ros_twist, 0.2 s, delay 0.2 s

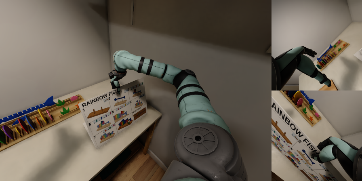R 496 -346 1023, -38 0 -93, 93 -1 -38, 0, tips 13 35 103, 18 45 104, 3 46 104. L 463 52 1335, 0 0 -100, -100 0 0, 81, tips 13 10 103, 18 -89 104, 3 -90 105. Base. Head -45 33. Camera 111 -64 1403, 53 -59 -60, -70 -71 7

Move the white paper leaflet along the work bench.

right_twist: {linear: {x: 0.041, y: 0.001, z: -0.021}, angular: {x: 0.00, y: 0.19, z: 0.01}}
right_gripper: {position: 0.000}
right_thumb: {thumb_x: -0.004, thumb_y: 0.005, thumb_z: -0.005}
right_index: {index_x: 0.000, index_y: 0.000, index_z: 0.000}
right_middle: {middle_x: 0.000, middle_y: 0.000, middle_z: 0.000}
left_twist: {linear: {x: 0.000, y: 0.000, z: 0.000}, angular: {x: 0.00, y: 0.00, z: 0.00}}
left_gripper: {position: 0.081}
left_thumb: {thumb_x: 0.000, thumb_y: 0.000, thumb_z: 0.000}
left_index: {index_x: 0.000, index_y: 0.000, index_z: 0.000}
left_middle: {middle_x: 0.000, middle_y: 0.000, middle_z: 0.000}
cmd_vel: {linear: {x: 0.000, y: 0.000}, angular: {z: 0.00}}
head: {pan: 0.00, tilt: 0.00}
